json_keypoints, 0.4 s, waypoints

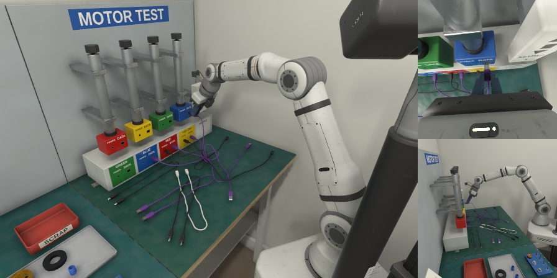R 719 235 177, 44 28 -85, 55 -84 0, 14. Base. Camera -269 484 616, 83 -26 -49, -30 -95 0
{"arm": {"points": [666.8, 201.0, 279.7, 710.1, 248.8, 177.0, 728.5, 220.5, 177.2]}, "base": [0.0, 0.0, 0.000]}

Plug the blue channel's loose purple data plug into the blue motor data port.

{"arm": {"points": [677.1, 207.2, 279.8, 724.0, 249.2, 177.1, 734.9, 232.5, 177.2]}, "base": [0.2, 0.0, 0.000]}
